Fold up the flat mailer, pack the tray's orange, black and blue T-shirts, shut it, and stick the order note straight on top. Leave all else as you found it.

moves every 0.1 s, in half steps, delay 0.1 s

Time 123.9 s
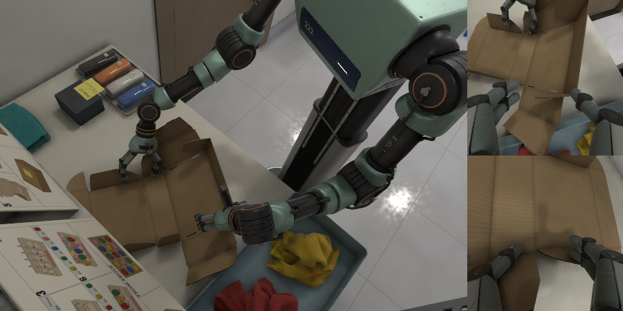C559 R454761382487582445411466471075t500454645i512546646m488546646e522674447 L516718336472587541588506548080t500549646i512452646m488452646e603682348

hold
hold
R515494494511468517500t500490500
R525474475520440531500t500497500i500496497m500495497
R526452468526424539500t500508493i500488487m500487487
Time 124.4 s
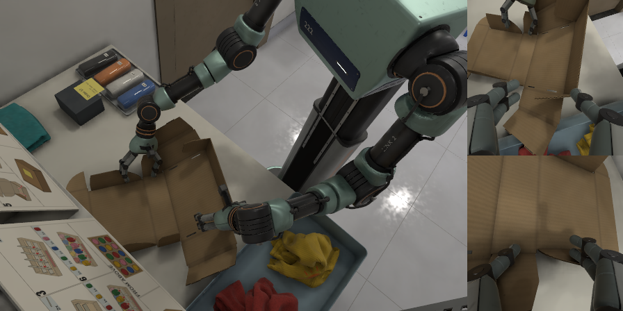C559 R456759380490585448422461451081t500448646i512545646m488545646e525675446 L516718337472587541588506548080t500549646i512452646m488452646e602682348

R519434478524422540500t500514490i500487485m500486485
R516426496523424538500t500513489i500489488m500489488
R510428509523428536500t500512489i500491495m500491495
R511436522524426536500t500509492i500497498m500497498
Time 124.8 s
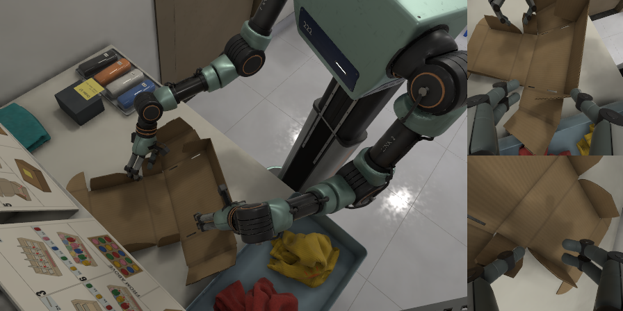C559 R459745378491590458472457414048t500465634i512530631m488529631e532676443 L516718337472587541588506548080t500549646i512452646m488452646e603682348

R515450533524426536500i500495499m500496499 L501498502
R522474547524426536500t500504499m500498500
R529494553523430532500t500499504i500496499m500496499
R521502539514456520500t500503500i500499500m500499500
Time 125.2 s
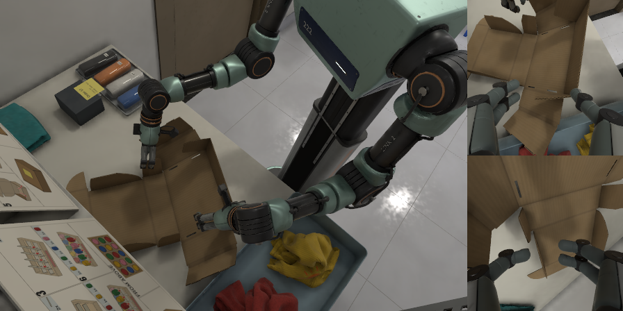C559 R463739387487594468529473408037t500471630i512525630m488525630e540679445 L516718336472587541588506548080t500549646i512452646m488452646e603682348

R508500516505482509500t500503499
Rt500503498
hold
hold
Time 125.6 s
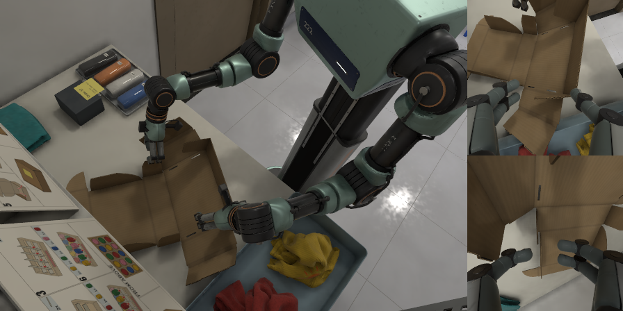C559 R463739389486594469538476410034t500474629i512525630m488525630e541679446 L516718336472587541588506548080t500549646i512452646m488452646e603682348

hold
R503518501500502500500
R501540502t500504498i500497499m500497499
R499550503500502500500t500503500i500497500m500497500
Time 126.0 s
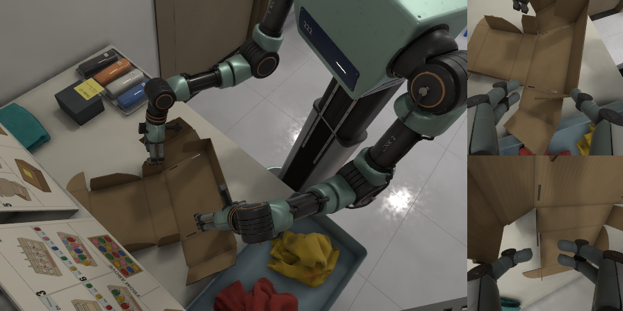C559 R464743389486594470537476410033t500474629i512525630m488525630e541679446 L516718337472587541588506548080t500549646i512452646m488452646e603682348

R499546503t500502499i500498499
R501534502t500506498i500494498m500495498
R502522499t500501501i500497501m500498501
R502516499t500502500i500498500m500498500
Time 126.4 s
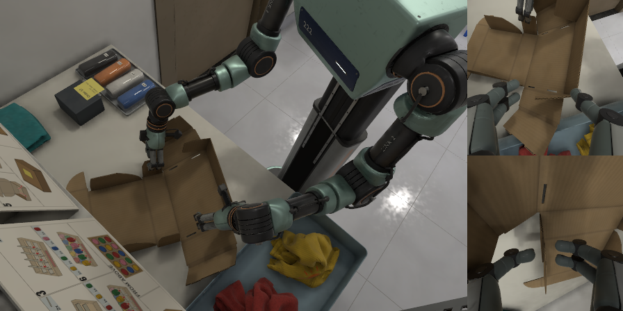C559 R463751389486594470536476410023t500479628i512520629m488520629e539679446 L516718337472587541588506548080t500549646i512452646m488452646e603682348

R503516501t500507497i500494498m500493498
R503516501t500501500i500498500m500498500
R502514499t500505498i500495498m500495498
Rt500496503i500504502m500503502
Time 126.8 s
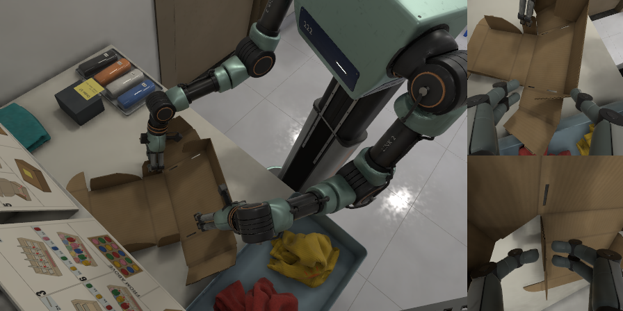C559 R463755389486594470536476410017t500482627i512516629m488517629e538679446 L516718337472587541588506548080t500549646i512452646m488452646e603682348

hold
Ri500504502m500504502
Rt500505501i500496501m500496501
Ri500495500
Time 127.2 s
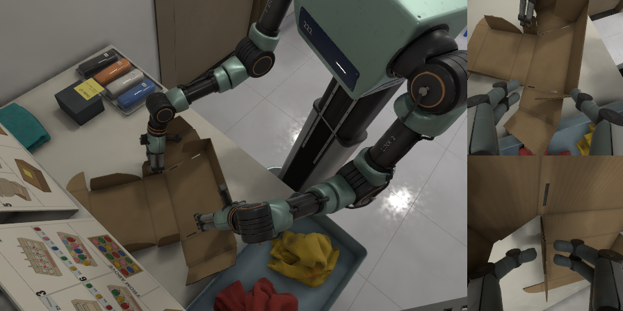C559 R463755389486594470536476410021t500480630i512519631m488519631e538679446 L516718337472587541588506548080t500549646i512452646m488452646e603682348

Rt500506500i500495500m500495500
Rt500504500i500495500m500495500
Ri500495500m500495500
Rt500503500i500495500m500495500
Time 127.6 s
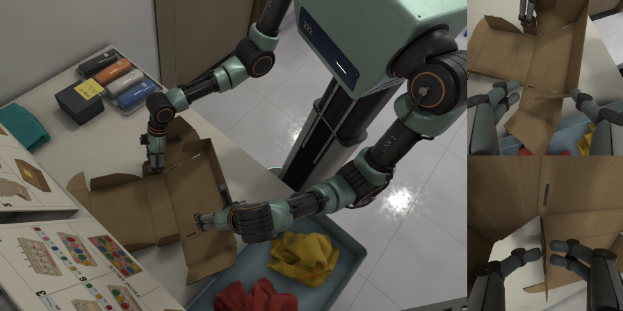C559 R463755389486594470536476410010t500486630i512513631m488513631e538679446 L516718337472587541588506548080t500549646i512452646m488452646e603682348

Rt500503500i500495500m500495500
Rt500504500i500495500m500495500
Rt500504500i500495500m500495500
Rt500500499i500498500m500499500
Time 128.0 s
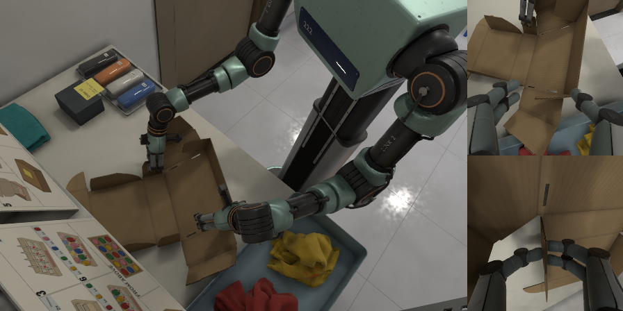C559 R463755389486594470536476410000t500490630i512508631m488507631e538679446 L516718337472587541588506548080t500549646i512452646m488452646e603682348

Rt500505496i500496497m500496497
R501500502t500510492i500492494m500492494
Rt500515489i500489492m500488492
Rm500489493
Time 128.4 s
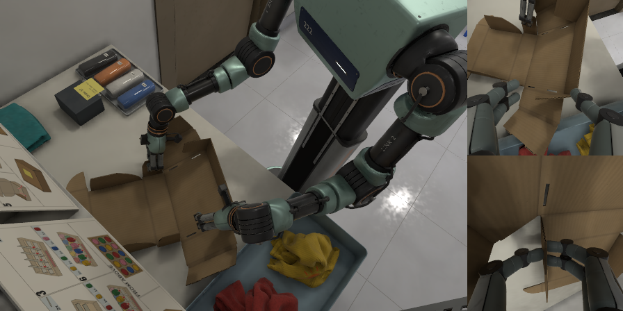C559 R463755389486594470536476410000t500491629i512506630m488506630e538679446 L516718337472587541588506548080t500549646i512452646m488452646e603682348

Ri500489493m500488493
hold
hold
hold
R503498501
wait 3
R491498514503498501500
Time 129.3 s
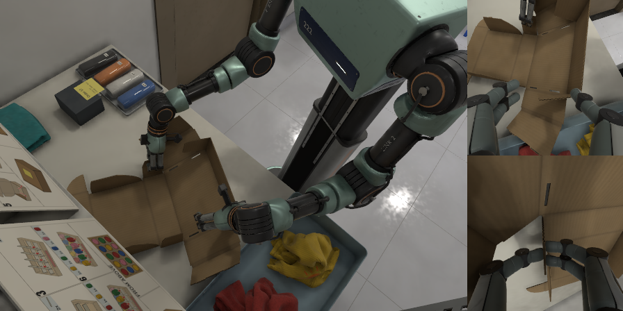C559 R463755389486594470536476410000t500491629i512506630m488506630e538679446 L516718337472587541588506548080t500549646i512452646m488452646e603682348

R480498525505494502500
R474496532505492502500
R474496532505494502500
R474498534505494502500
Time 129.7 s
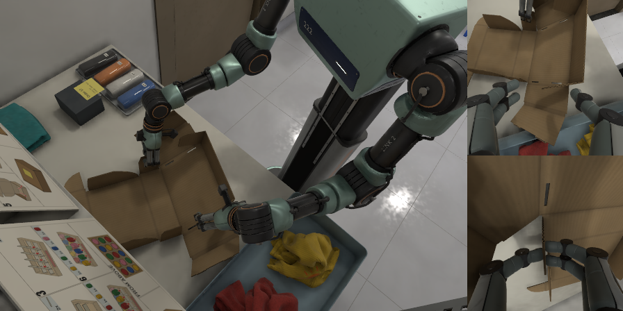C559 R459755394486595472540480411000t500491629i512506629m488506630e535678447 L516718337472587541588506548080t500549646i512452646m488452646e603682348

R475498531505492502500
R473496530506492504500
R474496532506494504500
R475498531505494502500
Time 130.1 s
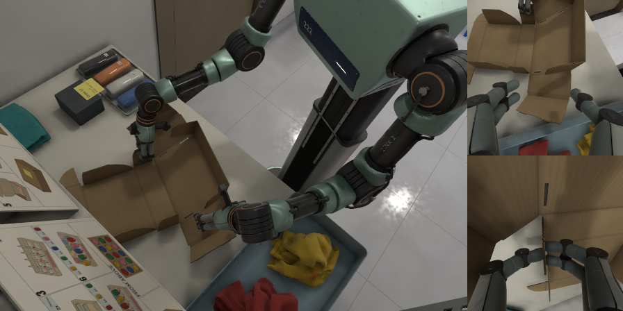C559 R452755401485596476545485412000t500491629i512506629m488506630e529678451 L516718337472587541588506548080t500549646i512452646m488452646e603682348

R475498531505492502500
R475496529505492502500
R475496531505494502500
R486498518505496502500
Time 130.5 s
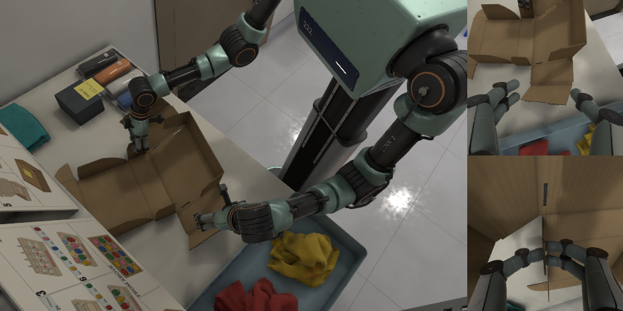C559 R447755407485596478550489414000t500491629i512506629m488506630e525676453 L516718337472587541588506548080t500549646i512452646m488452646e603682348

hold
R503498501500500500500
R503496501
hold
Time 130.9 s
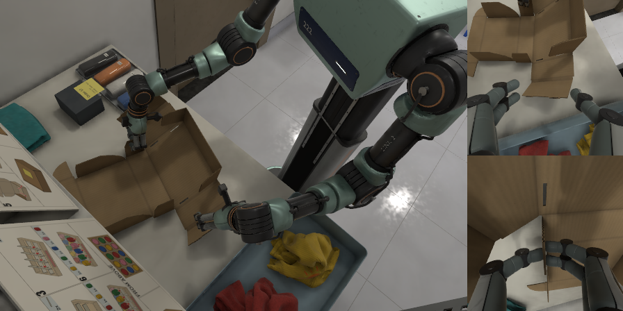C559 R446755408484596479551490415000t500491629i512506629m488506630e524676453 L516718337472587541588506548080t500549646i512452646m488452646e603682348

hold
R503498501500502500500 Lt500495499i500505499m500505499
R503498501500504500500 Lt500494498i500506498m500506498
R503498501500504500500 Lt500495498i500506497m500506497
R504496500500504500500 Lt500497497i500503498
